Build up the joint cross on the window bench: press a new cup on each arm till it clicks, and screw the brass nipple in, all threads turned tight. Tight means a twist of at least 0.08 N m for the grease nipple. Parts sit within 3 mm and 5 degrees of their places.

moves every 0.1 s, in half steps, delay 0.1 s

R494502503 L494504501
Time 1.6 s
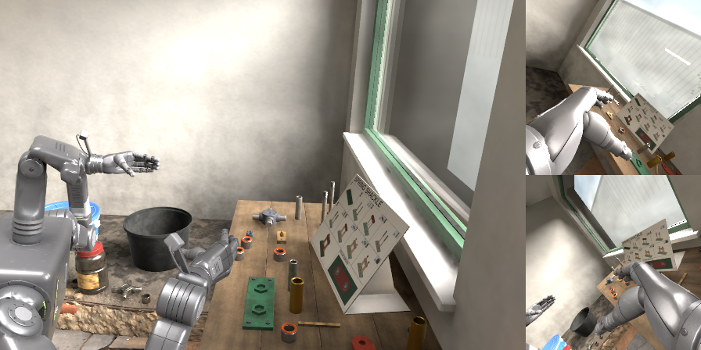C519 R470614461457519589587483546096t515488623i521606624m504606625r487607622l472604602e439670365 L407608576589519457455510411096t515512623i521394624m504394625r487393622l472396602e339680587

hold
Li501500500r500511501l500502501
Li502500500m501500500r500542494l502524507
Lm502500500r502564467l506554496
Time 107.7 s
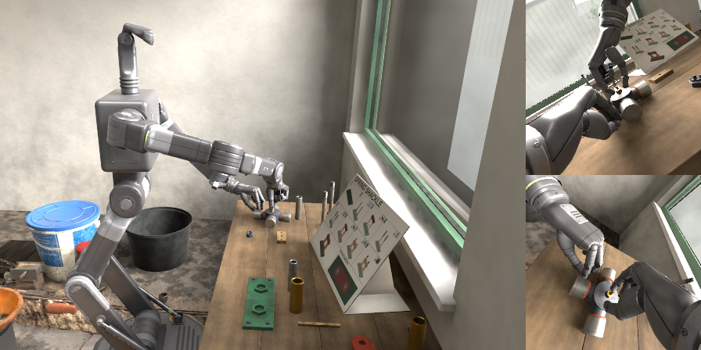C519 R515667638500600499523501597011t515528624i515565625m506543574r490541566l479539559e475594552 L500677650546583468417553519000t514460623i523451625m506451625r490459560l479460554e411635732

R502506502500416500500t500505500i500499500
R502508502500408500500t500505500
R502506502500418500500t500505500
R500502502500452500500t500505500
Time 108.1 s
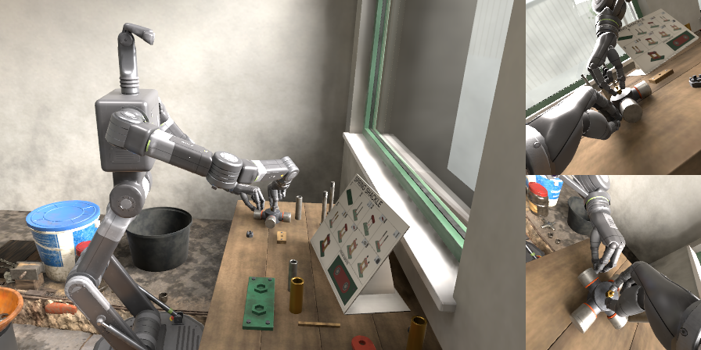C519 R515668638501600499467501595004t515535625i516564626m506543574r490541566l478539560e474605564 L500677650546583468417553519000t514460623i523451625m506451625r490459560l479460554e411635732

Rt500503499i500495499
R502502500498498500500t501511496i502487496m500500497r500500498l501501498
Rt502517493i503480493r500500497
Rt502519492i504479492m500500497l501501497
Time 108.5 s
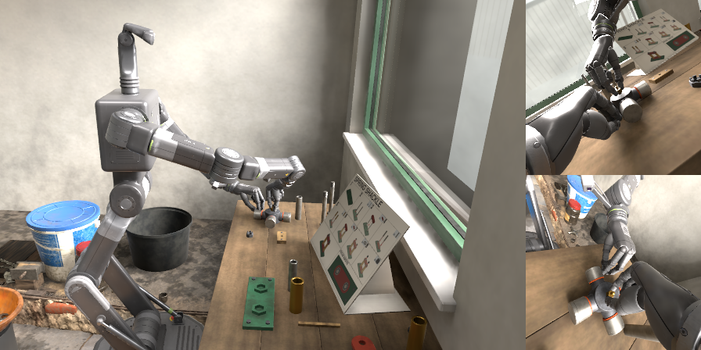C519 R515668638500600500448500586001t515537625i515562626m506544574r490541566l479539559e474604572 L500677650546583468417553519000t514460623i523451625m506451625r490459560l479460554e411635731

R502502502500504500500m500500497r500500497l501500497
R502502500500536500500m500500497r500500497
R502502500500572500500m500500497l500500498
R500502498500590498500m500500497r500500497l500500498
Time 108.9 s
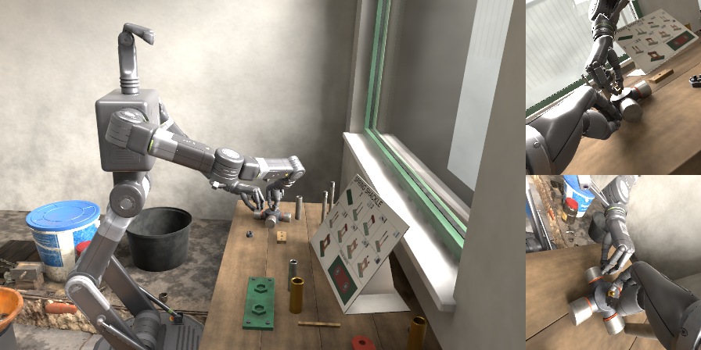C519 R515668638500600499456501590000t515538624i517561625m506544570r490541562l479539556e474605569 L500677650546583468417553519000t514460623i523451625m506451625r490459560l479460554e411635732

R502502500500588498500
R502502500500584500500t504518493m500500497r500501497l500501498
R502502502500580500500
R502502502500576498500t505518493m500500497r500501497l500501498
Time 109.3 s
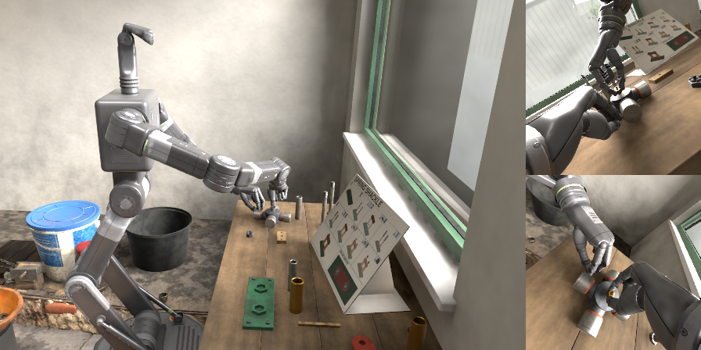C519 R515668638500600499513501599000t514538624i518561625m506544567r490541559l479540554e472604552 L500677650546583468417553519000t514460623i523451625m506451625r490459560l479460554e411635732

R500502502502572498500
R500502502502576500500
R500504502500582500500t505518493m500501498r499501499l500501499
R502502502500588500500
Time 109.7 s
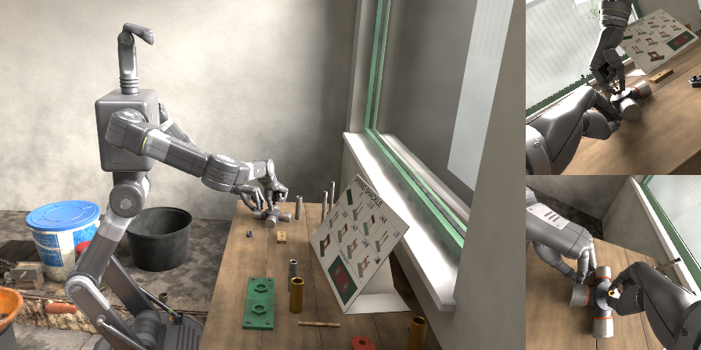C519 R514668638500600499559500580000t514538624i518561625m506544564r490541557l479541552e472603548 L500677650546583468417553519000t514460623i523451625m506451625r490459560l479460554e411635732

R502502502500600498500
R502502504500614498500
R502502504500620498500e498534589
R504502504500622498500
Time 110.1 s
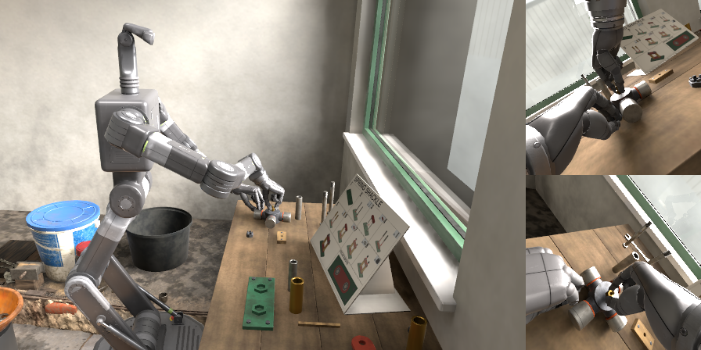C519 R514668638500600500597500526000t515538624i518561625m506545562r490542556l478542551e470611556 L500677650546583468417553519000t514460623i523451625m506451625r490459560l479460554e411635732

R504502504500622500500t505520493r500501499
R504502504500622500500e487512618
R504502504498616500500e497478617
R504502504498608500500t506518493i501485494e504448608
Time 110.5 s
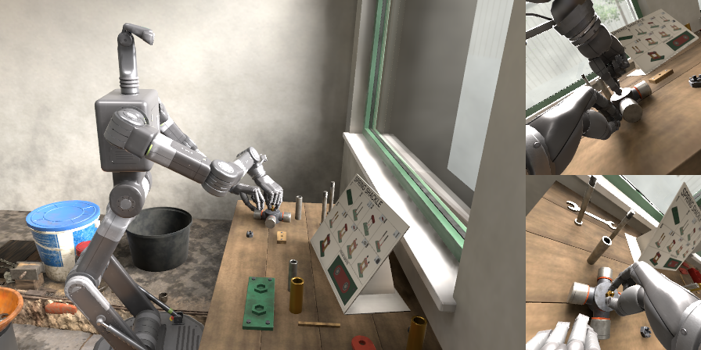C519 R514668638500600501584500446001t515536625i518559625m506545562r490543556l478542551e468616577 L500677650546583468417553519000t514460623i523451625m506451625r490459560l479460554e411635732

R504500502498574500500t502507498i500494498e507448572
R504500502498528500500t500499500i500501500
R504500500500472500500t500499500e519476470
R504500500500430502500t500499500i500502500
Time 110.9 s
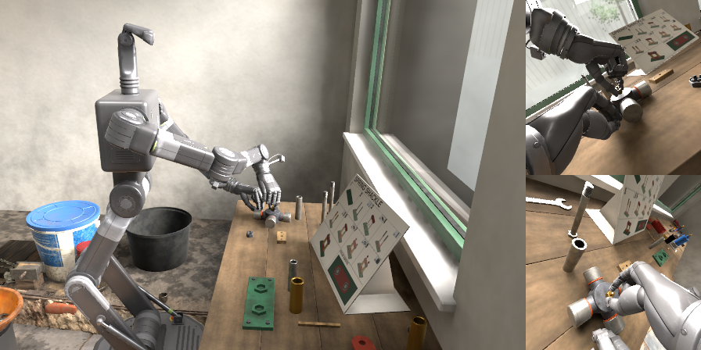C519 R514668639501600499548499412003t514535625i517560625m506545562r490543556l478542551e468609591 L500677650546583468417553519000t514460623i523451625m506451625r490459560l479460554e411635732

R502502498500402502500t500498500i500502500e531470403
R502504500498386502500t500496499i500504500m500500501r500500501e522478389
R502504500498378502500t500493499i499505500m500499505r500499502l500499501
R500504500500378502500t500493499i498503500m500498507r500498506l501498505
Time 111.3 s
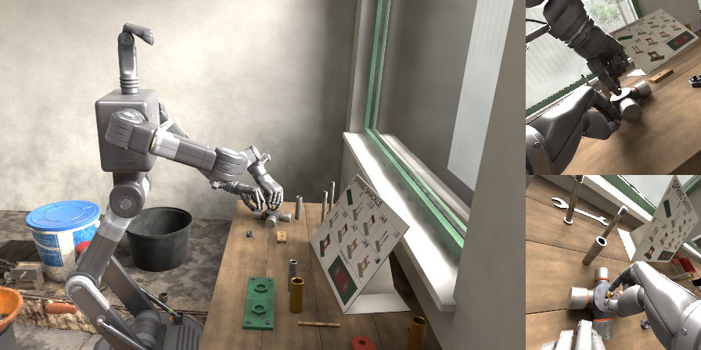C519 R515667638501600499588499453008t515531625i518563625m506545562r490543556l478542551e473605575 L500677650546583468417553519000t514460623i523451625m506451625r490459560l479460554e411635732

R500504500500378502500t500497500m500498508r500499504l500498504e504464393
R502502502500378502500m500500506r500499506l501499506
R502502502500390502500m500501505r500499505e502454434
R502502502502404502500t500501500m500500502r500499505l501499504
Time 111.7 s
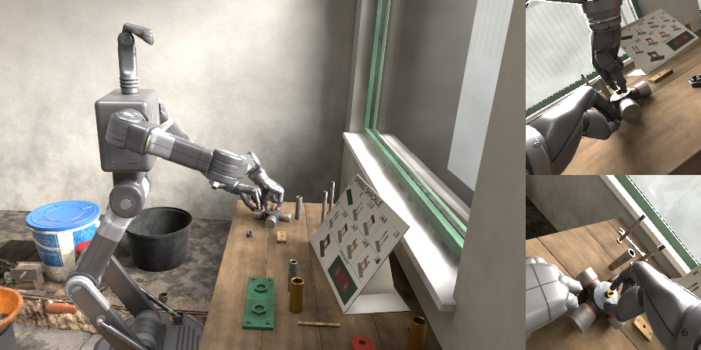C519 R514668638500600498594501534013t515526624i516566625m506543571r490541561l478540555e474600556 L500677650546583468417553519000t514460623i523451625m506451625r490459560l479460554e411635732

R504502502502414502500m500500502r500500502l500500502
R506502503502424500500r500500501
R506500503502432500500
R506500503502438500500
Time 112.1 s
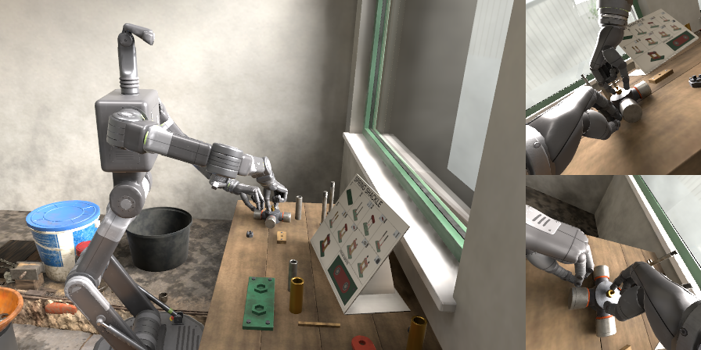C519 R514668638500600498558501581013t515527624i516566625m506543574r490540565l478539559e475593550 L500677650546583468417553519000t514460623i523451625m506451625r490459560l479460554e411635732

R504502502502438500500t500502500i499499500
R502504504500434500500t500505500i500496500e493544513
R502504504500426502500i500495500e488562527
R502504504500422502500t500505500i500495500e491564549
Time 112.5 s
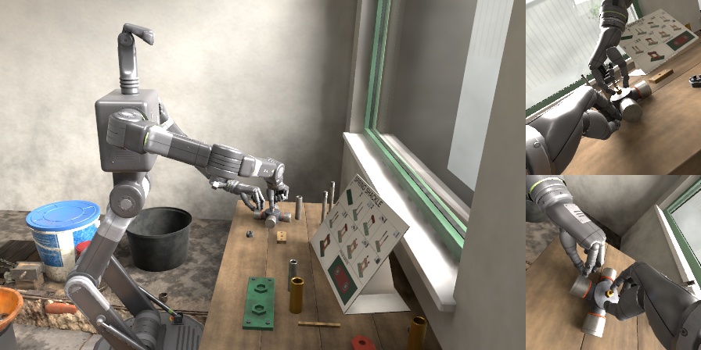C519 R515667638501600499519501598011t515529624i515565625m506543574r490540566l478539559e474596552 L500677650546583468417553519000t514460623i523451625m506451625r490459560l479460554e411635732

R502506502500414500500t500504500i500495500
R500506502500408500500t500504500i500499500
R500504502500430500500t500504500i500499499
R502504502500468500500t500504500
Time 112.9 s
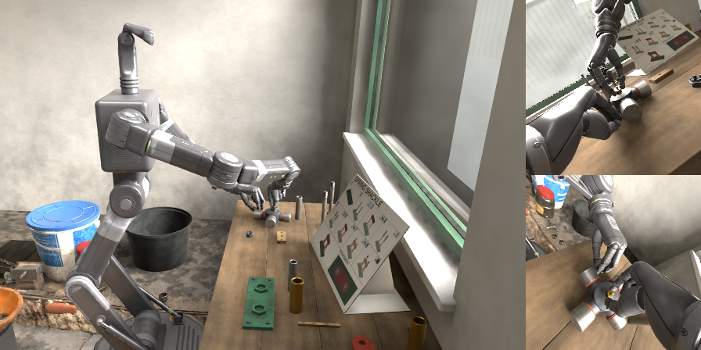C519 R515668638500600500463500593004t515534624i515563626m506543574r490540566l478539559e474605566 L500677650546583468417553519000t514460623i523451625m506451625r490459560l479460554e411635732

R502502500498496500500t500501499i501496499
R502504500498506500500t501508497i502488497m500500498r500500499l501500499
R502504500498532500500t501515494i503481494m500500497r500500497l501500497
R502504500500566498500t502518493i503478492m500500497
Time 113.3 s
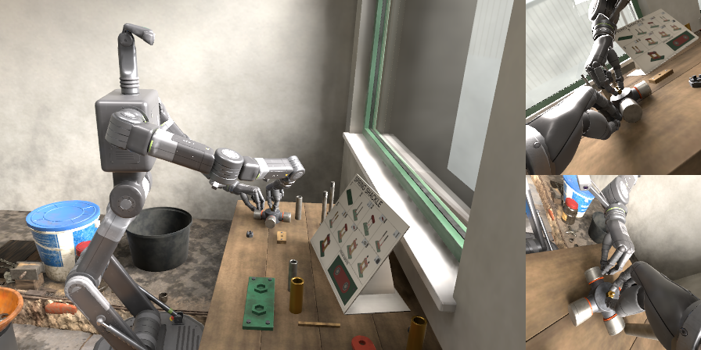C519 R515668638500600500451500587002t515536624i516562625m506543574r490540566l479539559e474605571 L500677650546583468417553519000t514460623i523451625m506451625r490459560l479460554e411635732

R502504498500584498500t502518493i503480492m500500497r500500497
R502504498500586498500m500500497r500500497l500500498
R502504498500582500500m500500497l501500498e498474436
R502502500502578500500m500500497r500500497l500501498e504458451
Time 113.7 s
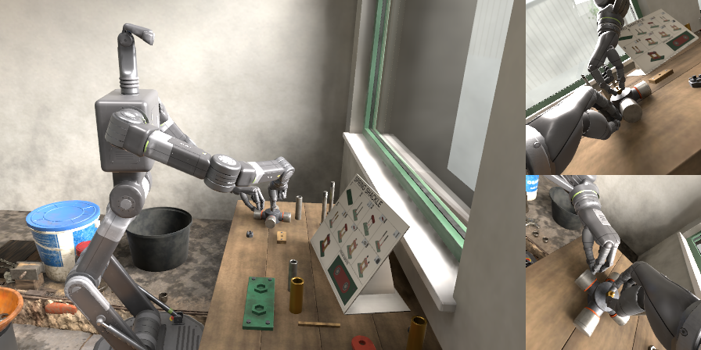C519 R515668638500600499498501600000t515537624i515560625m507543570r490540562l479539556e472606555 L500677650546583468417553519000t514460623i523451625m506451625r490459560l479460554e411635732

R502502500502574500500m500500497r500501497l500501498
R502504500500572500500
R500504500500572500500m500500497r500501497l500501498
R500504500500578498500
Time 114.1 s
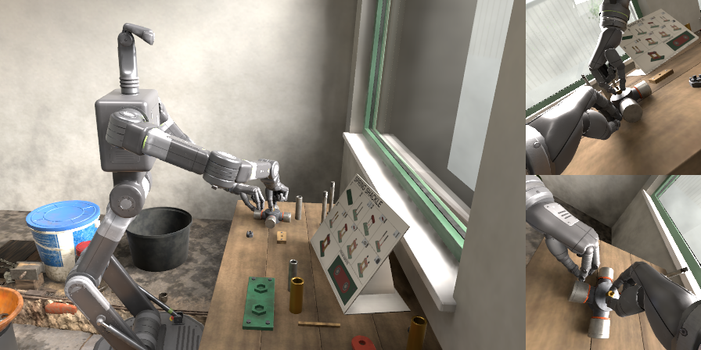C519 R515668638500600499547501588000t515537624i515560625m507544566r490541559l479541554e473600549 L500677650546583468417553519000t514460623i523451625m506451625r490459560l479460554e411635732

R500504502500586498500
R502502502500596498500m500501498r500501499l500501498
R502502502500608500500e499532556
R502502502500618500500
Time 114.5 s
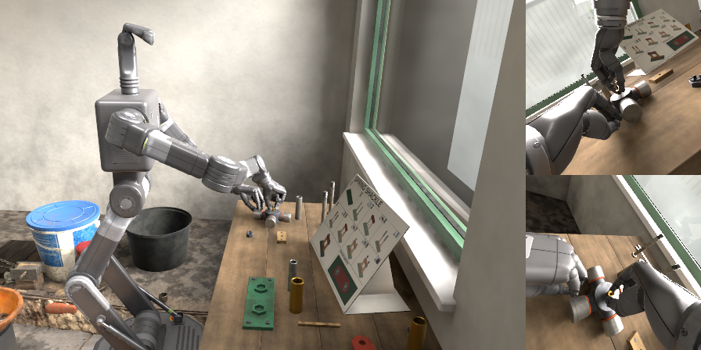C519 R514668638500600499587500549000t516537624i515560625m507544564r490541557l478541552e472605552 L500677650546583468417553519000t514460623i523451625m506451625r490459560l479460554e411635732

R502502502500622498500r499502499
R502502504498624498500e494524611
R504502504498622498500
R502502502498618500500e489498616
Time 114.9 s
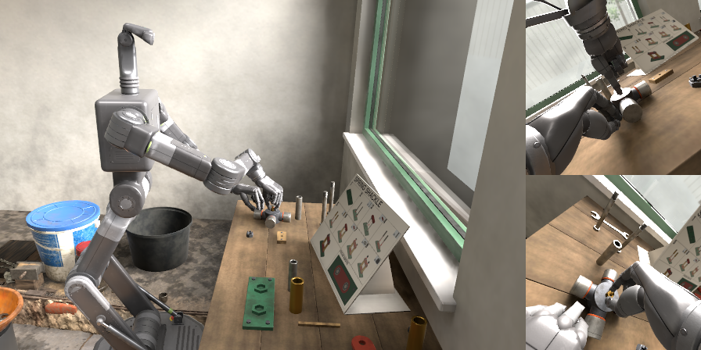C519 R514668638500600500596500470001t515536624i516559625m507545563r490543556l478542550e471612570 L500677650546583468417553519000t514460623i523451625m506451625r490459560l479460554e411635732

R502502502498610500500e492472607
R502502502498582500500t502510497i502490497e497458579
R502500502t500501500i500499500
R502500502500492500500t500499500i500501500
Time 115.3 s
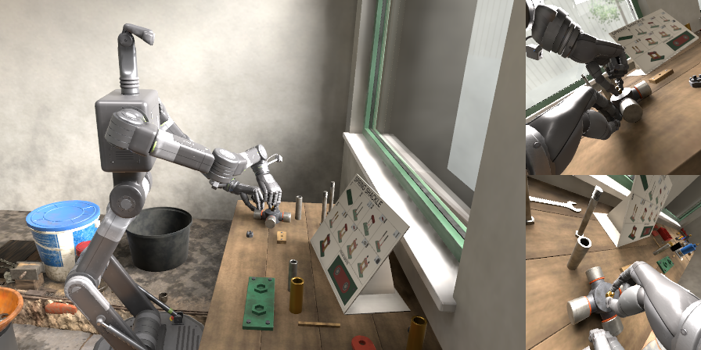C519 R514668639500600499552499414001t515536624i516559625m507545563r490543556l478542550e469609590 L500677650546583468417553519000t514460623i523451625m506451625r490459560l479460554e411635732

R502500500500446500500t500499500i500501500
R502502500500410500500t500498499i500502499e528484411
R502502500500390502500t500498500i500502500
R502504500500382502500t500495500i499505500m500499503r500499502l500499501
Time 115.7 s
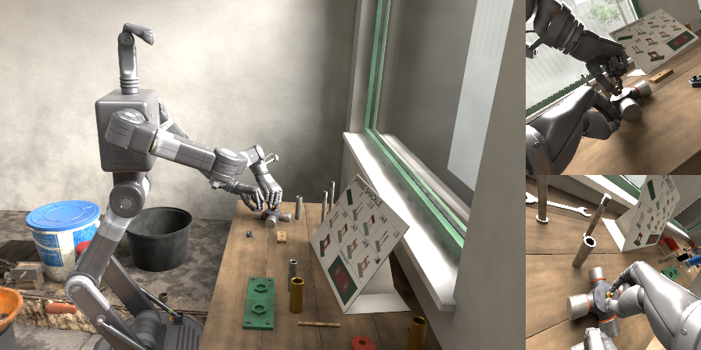C519 R515667638501600499573499431005t515533624i516561625m507545563r490543556l478542550e471607583 L500677650546583468417553519000t514460623i523451625m506451625r490459560l479460554e411635732

R502502500500378502500t500494500m500499507r500498506l501498505e514466386
R500504500500376502500m500500505r500498504l500498504
R500502502500376500500t500498500m500500503r500498507l501498506e503456403
R500504502500384500500m499500502l500500503
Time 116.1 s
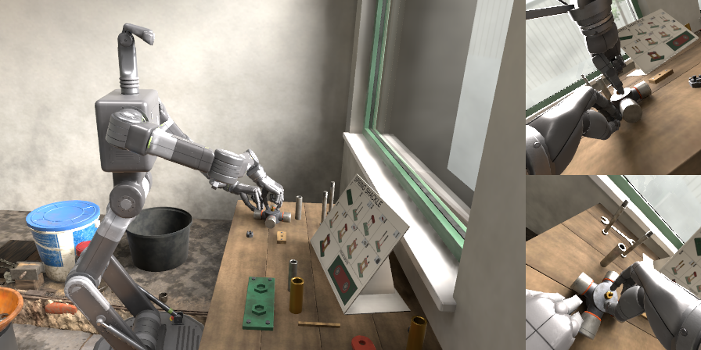C519 R515667638500600499600500506013t515527624i515566625m507543568r490541560l478540554e474602561 L500677650546583468417553519000t514460623i523451625m506451625r490459560l479460554e411635732

R502502502500398502500t500501500r500499505l500500503e506444453
R502502502502412502500m500500502l500500502
R504500504502422502500m500500502l501499502
R504502502502432502500m500500502l501500501
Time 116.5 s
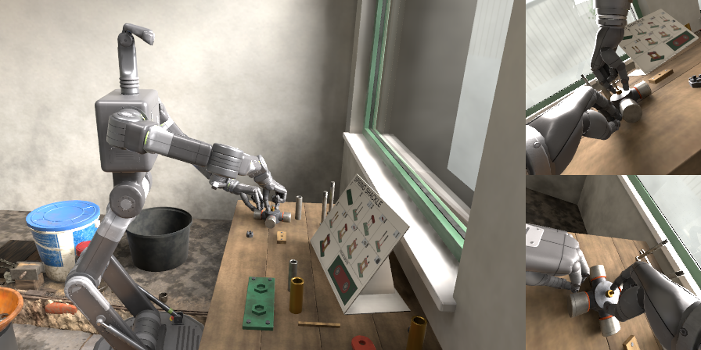C519 R514668638500600498572501570013t515527624i515566625m506543570r490540565l478540558e475593551 L500677650546583468417553519000t514460623i523451625m506451625r490459560l479460554e411635732

R506500503502440500500m500500502l501500501
R504502504502442500500m500500502
R505502506500440500500t500503500i500497500m500501503
R502504504500432500500t500504500i500496500e489566515
